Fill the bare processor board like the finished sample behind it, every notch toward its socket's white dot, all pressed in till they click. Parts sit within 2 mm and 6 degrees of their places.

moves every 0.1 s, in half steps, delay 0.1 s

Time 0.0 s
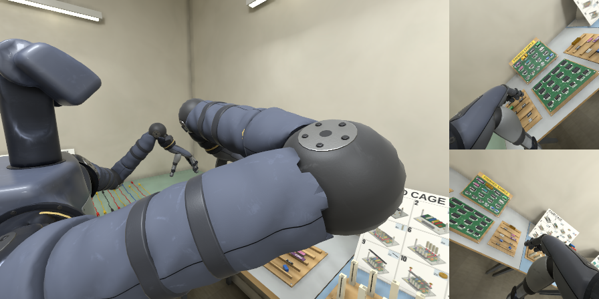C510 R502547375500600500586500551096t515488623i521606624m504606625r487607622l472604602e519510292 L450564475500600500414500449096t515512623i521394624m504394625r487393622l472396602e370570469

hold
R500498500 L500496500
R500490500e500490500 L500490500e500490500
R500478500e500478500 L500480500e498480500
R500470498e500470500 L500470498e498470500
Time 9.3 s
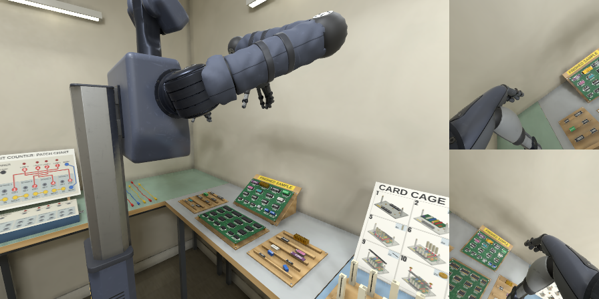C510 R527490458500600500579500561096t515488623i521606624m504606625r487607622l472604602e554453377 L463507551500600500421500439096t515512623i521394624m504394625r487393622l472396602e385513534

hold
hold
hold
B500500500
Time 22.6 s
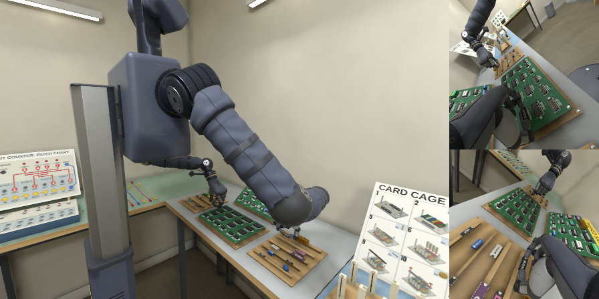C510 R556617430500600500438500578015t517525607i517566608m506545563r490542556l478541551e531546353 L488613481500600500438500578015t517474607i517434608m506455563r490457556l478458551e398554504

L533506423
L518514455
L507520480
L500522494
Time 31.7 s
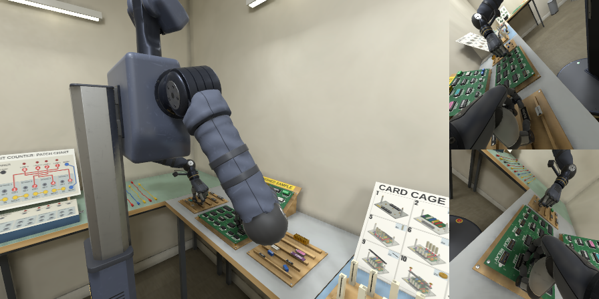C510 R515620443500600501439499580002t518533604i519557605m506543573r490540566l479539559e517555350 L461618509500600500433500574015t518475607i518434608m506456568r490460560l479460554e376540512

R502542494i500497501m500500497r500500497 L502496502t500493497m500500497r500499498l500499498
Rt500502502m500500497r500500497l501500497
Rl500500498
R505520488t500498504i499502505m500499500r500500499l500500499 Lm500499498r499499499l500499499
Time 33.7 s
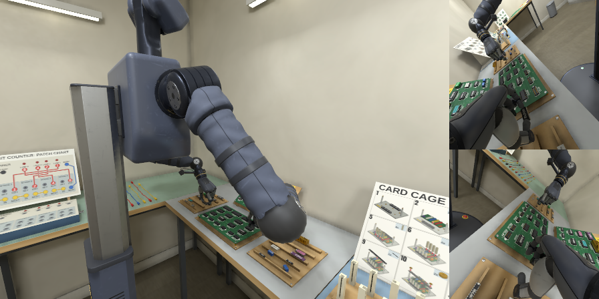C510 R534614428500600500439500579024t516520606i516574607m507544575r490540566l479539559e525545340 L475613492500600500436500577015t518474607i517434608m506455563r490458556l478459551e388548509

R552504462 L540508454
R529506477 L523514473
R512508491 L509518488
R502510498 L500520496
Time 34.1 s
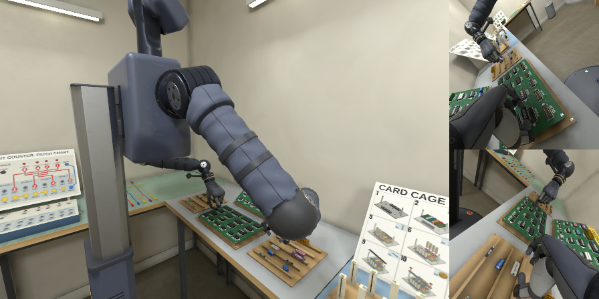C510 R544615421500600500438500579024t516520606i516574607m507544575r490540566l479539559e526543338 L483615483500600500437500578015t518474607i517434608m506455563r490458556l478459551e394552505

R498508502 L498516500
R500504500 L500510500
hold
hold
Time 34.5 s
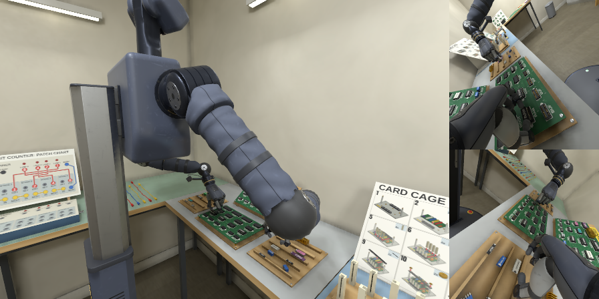C510 R544616421500600500438500578024t516520606i516574607m507544575r490540566l479539559e526544338 L483618482500600499437500578015t518474607i517434608m506455563r490458556l478459551e394553505

hold
hold
R500506500 L500502502500504500500
R500514500 L500504502
R500520500500498500500 L500506500500502500500
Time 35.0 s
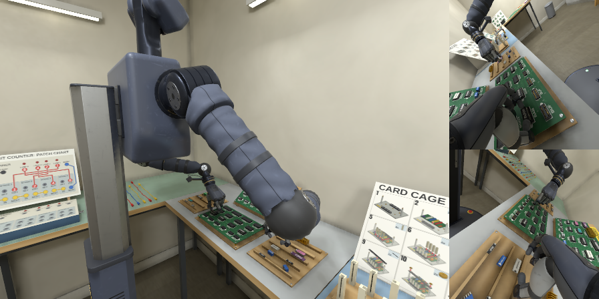C510 R544617421500600500438500579024t516520606i516574607m507544575r490540566l479539559e526544339 L483619483500600500438500579015t518474607i517434608m506455563r490458556l478459551e395553505

R500524500 L500506498
R500526502 L500506498
R500522502t501503500i501496500 Lt499495498i501506498
R500514500t501504500i501495500 Lt499498499i500502499
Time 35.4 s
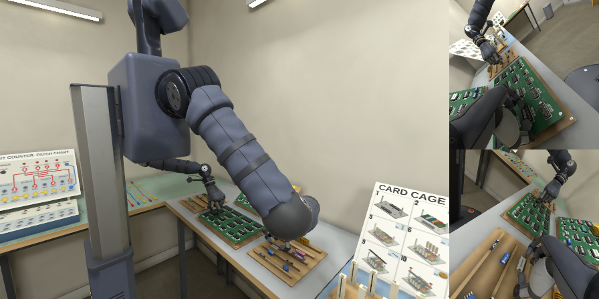C510 R544622421500600500437500578024t516520606i516574607m507544575r490540566l479539559e525546341 L483620483500600500439500579015t518475607i517434608m506455563r490458556l478459551e395553505

R502508500 L500502500t500501500i500499500
Rt500503500i500495500 L500496500t500502500i500498500
R500500500t500503500i500495500 L500490500t500498499i500501499m500501511r500502510l501502509
L500490502t500495498i501504498m500501510r500502509l501502508
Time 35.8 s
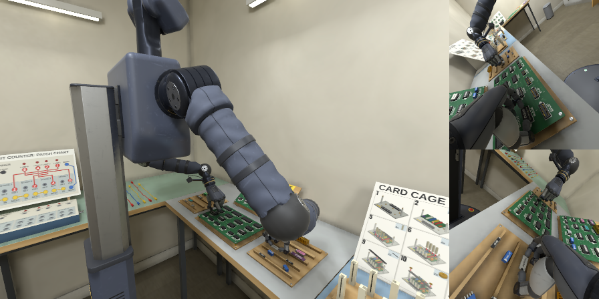C510 R544624421500600500437500578017t517524606i517568607m507544575r490540566l479539559e525546342 L483619483500600500439500579017t518476607i517433608m506455563r490458556l478459551e394553505

Rt500499500i500499500 L498494502t500493498i501506498m500501505r500501504l500501504
Rt500500499i500498499m500500499r500500499 L498498502t500496500i500504501m500500504r500500503l500500503
Rt501503498i501496498m500500497r500500497l500500497 L498500504t500498501i500503502
R500498500t501506498i501495498 L498502504t500499501i500503501
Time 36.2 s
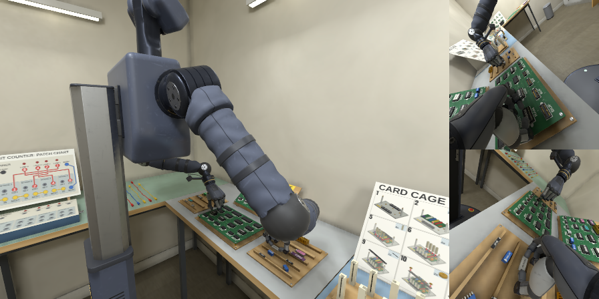C510 R544624421500600500437500578016t517524606i517566607m507544574r490540566l479539559e525546342 L483618483500600500439500579007t518470606i518438607m506457572r490460564l479461558e394553505

R500492500t500503499i500497499m500500497r500500497l501500497 L498504502t500498500
R500482500t500505499i501494498m500500497r500500497l501501498 L498508502t500497500
R500474500t500506498i501493497m500500497r500500497l501501498 L500514500t500500499
R500472500m500500497r500500497l500500498 L500522500t500498499i500504499m500500498r500500499l500500499
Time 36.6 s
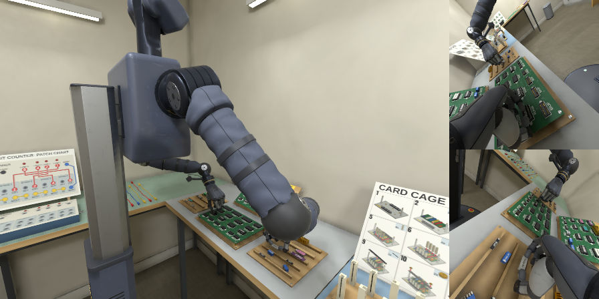C510 R544621421500600500437500578015t518525607i517566608m507544570r490540562l479540556e526545340 L483619484500600499439500579004t518467606i518441607m506457574r490460566l479461560e394553505

R500474500i501492497m500500497r500500497l500500498 L498532500t500501500i500499501m499500500
R502484500 L496538502t500498500i500501501m500500499
Rm500500497r500501497l500501498 L494542504t500497500i500502501m500500497r500500497l500500497
L494540502502502504500t500496501i500503502l501500497
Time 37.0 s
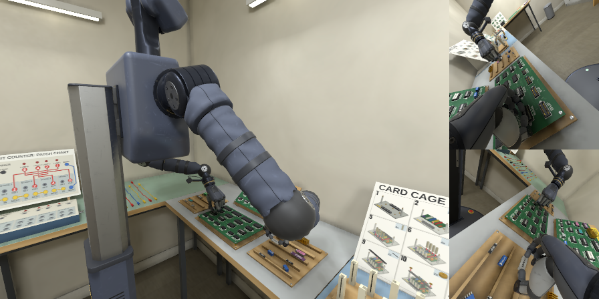C510 R544616420501600500437500578015t518525607i517566608m507544567r490540559l479540553e526544339 L483620483502600499438502579001t518466603i519443603m506457573r490460565l479461559e395553504

Rm500500497l500501498 L494536504i500502503l501500498
L492520506t500501503i499499504m500501500l501500500
Rm500501498r499501499l500501499 L490504506t500505505i498494506m500500502r500500502l500500502
L492488506t500508504i498491505
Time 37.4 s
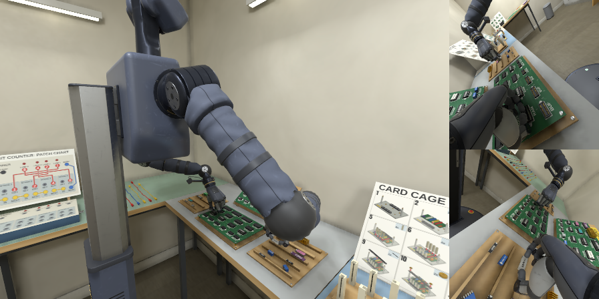C510 R544617420500600500437500578015t518525607i517566608m507544564r490541557l478541551e526544339 L484620483501600500439501579000t517462602i519445603m506457571r490460563l479461557e395553505

L494478504t500508503i498491504m500500502r500500502
R498498500 L498482500m500500502r500500502l500500502
Rt499506497r500501499
Ll500500501
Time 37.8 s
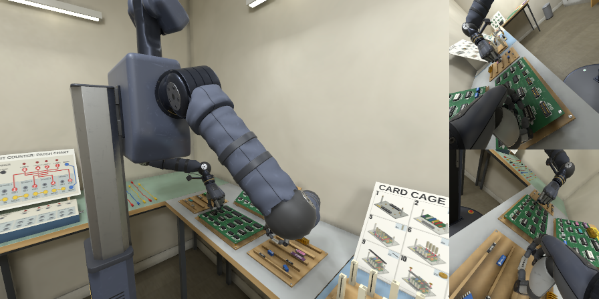C510 R544616421500600500437500578015t518525607i517566608m507545563r490542556l478542551e526544339 L483617484500600500439500579009t517471606i517435608m506457573r490460566l479461559e394552506

Li500501500
R500500502 L500498502t500505500i500496500
R496498506 L494496506t499507501i499493500
R489496514 L483494513
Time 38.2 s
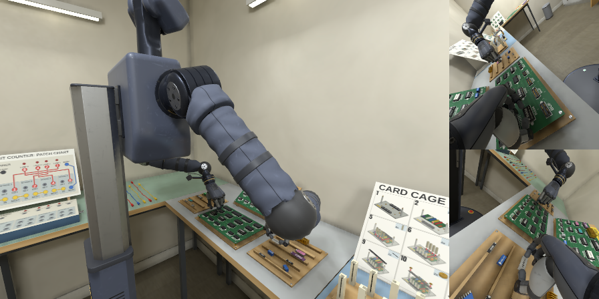C510 R544616421500600500437500578015t517526607i517566608m507545563r490543556l478542551e526544339 L483617484500600500439500579013t518473606i517433608m506457574r490460566l479461560e393552506

R474490535 L462492532t499503500
R457484558 L440488553500498500500
R445486576500498500500 L423488571
R438490583 L410492580
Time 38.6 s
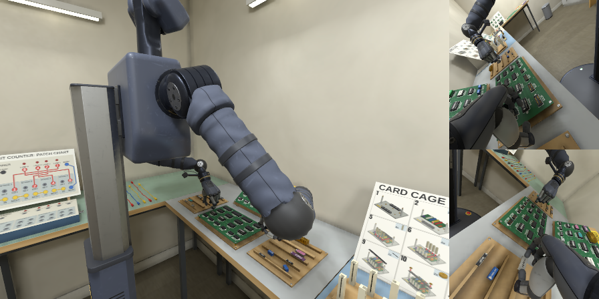C510 R537614430500600500437500578015t517526607i517566608m507545563r490543556l478542551e526547345 L472614493500600500438500579020t517477606i517428608m506457574r490460566l479461560e382544511

R442494581 L408496582
R449500572 L410500582e441448513
R464508550 L414500576500498500500
R477514529 L423500567
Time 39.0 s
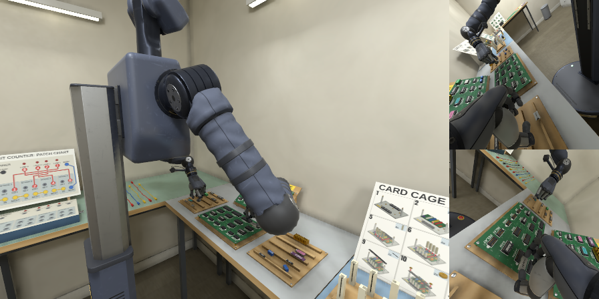C510 R525613447500600500437500577015t517526607i517567608m507545563r490543556l478542551e523552357 L452614511500600500438500579020t516477606i517428608m506457574r490460566l479461560e369532515

R489518514 L446502550
R498520504 L469504529
R502518498500498500500 L485504511
R500510498 L496504504
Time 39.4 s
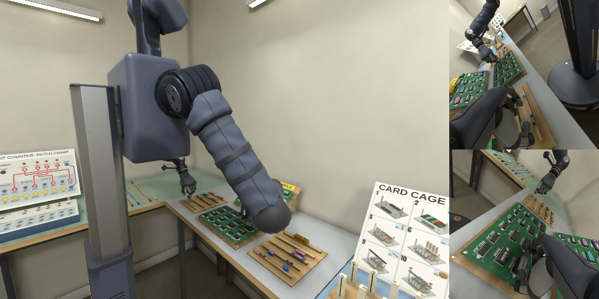C510 R523618450500600500437500577015t517526607i517566608m507545563r490543556l478542551e522554359 L442614520500600500438500578020t516477606i517428608m506457574r490460566l479461560e366528516

hold
L500502500
R500500500
hold
hold
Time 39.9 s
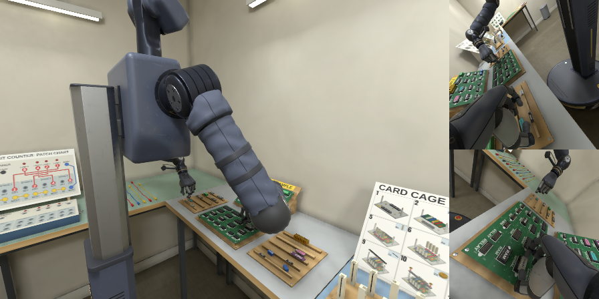C510 R523618450500600500436500577015t517526607i517567608m507545563r490543556l478542551e522554359 L441615521500600500438500578020t516477606i517428608m506457574r490460566l479461560e366528516

R500502500500504500500 L502506500
R500504500500506500500 L502514500
R500506500 L502520500
R500506500 L502524498
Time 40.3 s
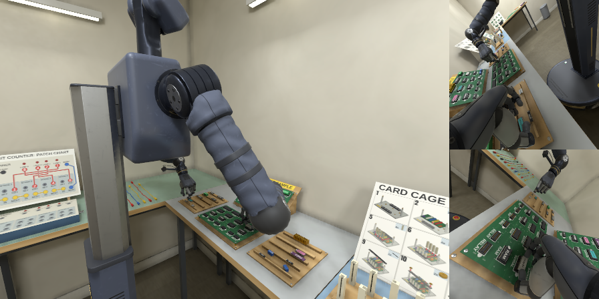C510 R523619450500600500438500579015t517526607i517567608m507545563r490543556l478542551e521554359 L442617521500600500438500578020t516477606i517428608m506457574r490460566l479461560e367530515

R498506498 L500526500
R498506498t499504498i501494498 L500522500t501496500i501505500
Rt500501499i501498499 L500514500t501495500
R498502500t500499500i500501500 L500508500i501505500
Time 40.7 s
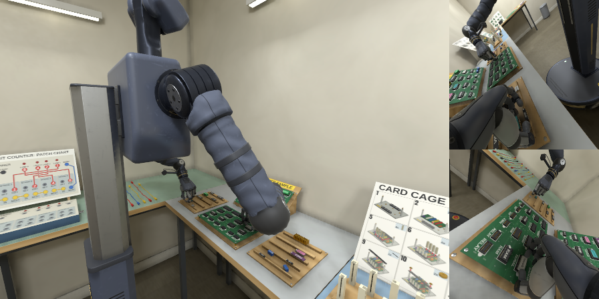C510 R523620450500600500438500579015t517526607i517567608m507545563r490543556l478542551e521554359 L442622521500600500438500578016t517475606i517432608m506457574r490460566l479461560e369533514

R498496500t500498500i500502500 Li500505500
R500490500t500501500i500499500m500498511r500498510l501497509 Li500505500
R502490498t500505499i500496499m500498510r500498509l501497508 Lt500499500i500505500
R502494498t501508498i501493498m500499505r500499505l501499504 Lt500502500i500501500
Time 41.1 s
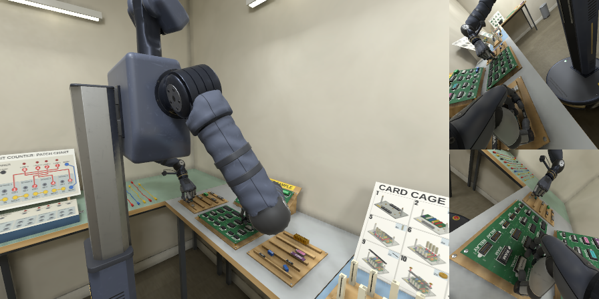C510 R523618450500600500438500579014t517526607i517566608m507543571r490540563l479539557e522554358 L442622521500600500438500578011t517473607i518436608m506457574r490460566l479461560e369533513

R502498498t500503500i500497500m500501504r500500503l500500503 Lt500499499i500502499m500500499r500500499l500500499
R502500496t500502501i500496501 Lt500497498m500500497r500500497l500500497
R504502496t500501501i500497501 L500498500t500495499i500504499
R502504498t500502500 L500494500i501504499m500500497r500500497
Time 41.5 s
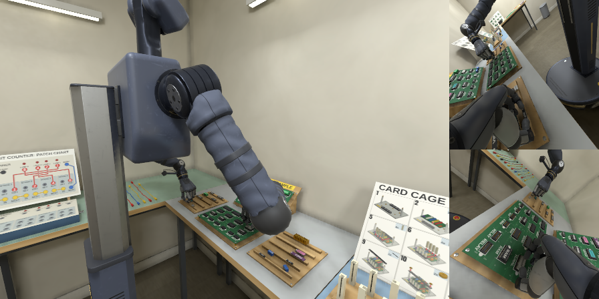C510 R524618449500600500438500579007t517531607i518561608m507544574r490540566l479539560e522554358 L442622521500600500438500578011t517472606i518436608m506457572r490460564l478461557e369533514

R502506498t500503500 L500488500i501506498m500500497r500500497l501499498
R500512500t500500499 L500480500t500495498i501507497m500500497r500500497l501499498
R500522500t500502499i500497499m500500498r500500499l500500499 L500476500t500494497m500500497r500500497l501499498
R500534498t501504498i501495499m500500497r500500497l501500497 L500478500t500493497i501508497m500500497r500500497l500500498
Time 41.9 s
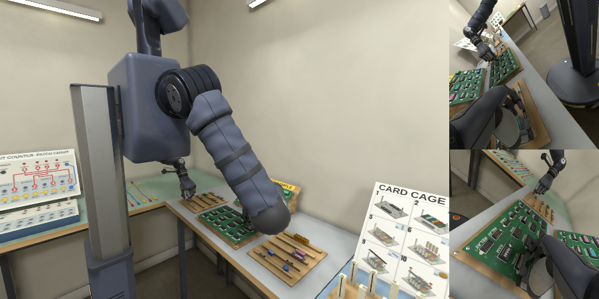C510 R524619449500600501438499579004t517532605i519558606m507544574r490541566l479539560e521554358 L442618521500600500438500578011t517472607i518436608m506457568r490460561l479460555e367531515

R500538496t501506499 L502488498
R502542494i500497501m500500497r500500497 Lt501493497m500500497r500499498l500500498
R502540490i500498502m500500497r500500497l501500497
R505536488r500500498l500500498
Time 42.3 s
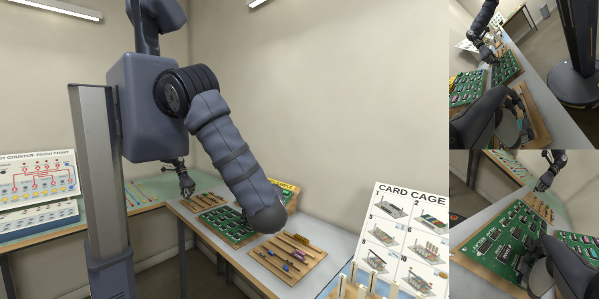C510 R523621451500600502438499579000t518537601i520554602m507544570r490540562l479539557e521554360 L441617520500600500438500578010t518472607i518436608m507457565r490459558l479460553e367530515

R505522488t500499503i499502504m499500500r500500499l500500499 Lm500499498r499499498l500499498
R505504488t500495504i498507505m499500502r500500502l500500502
R505490488t500492504i498510505m500499504r500499503
R502480492t500492503i498509504r500499503 Lm500499500r500498499l500499499
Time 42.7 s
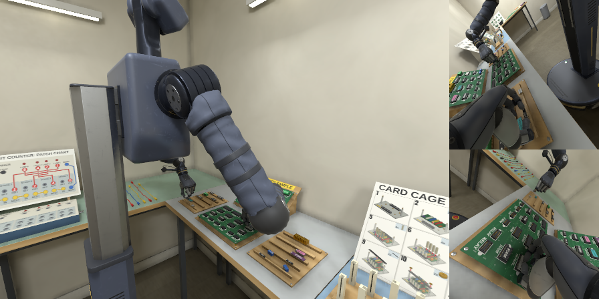C510 R524619449500600500438500579003t518534605i518559606m506544571r490540563l479539557e522554358 L442617521500600500438500578011t518472607i518437608m507456563r490458556l478459551e367530515

R498482498i499506502m500500502r500500502l500500502
Ri500502501m500501502r500500502
R500498500l500500502
Ri500499500m500500501r500501501
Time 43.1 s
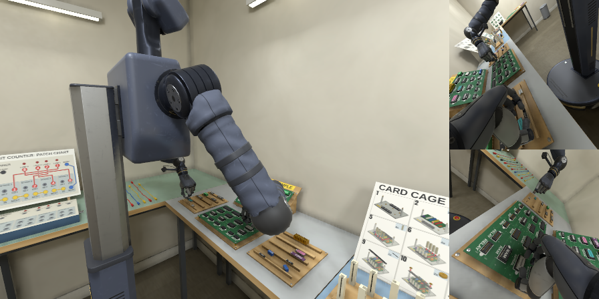C510 R524617449500600500438500579010t518529606i518565608m506544574r490540565l479539559e522553357 L442617521500600500438500578011t518472607i518437608m506455563r490457556l478458550e367530515

R502500500
hold
R500498496t499495500i499505499 L502498496
R502496490 L506496492
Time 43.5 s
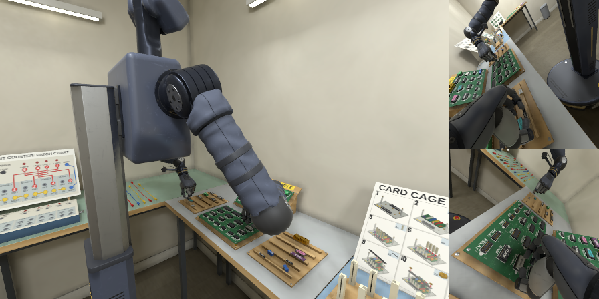C510 R524617449500600500438500579011t518528606i517565608m506543574r490541566l479539560e522553357 L442616520500600500438500578011t518472607i518437608m506455563r490457556l478458550e367530515

R511494470500502500500 L519492475
R523488443500504500500t500499500i500501500 L538486450500498500500
R532486415500504500500 L553484428
R539490398 L564486413
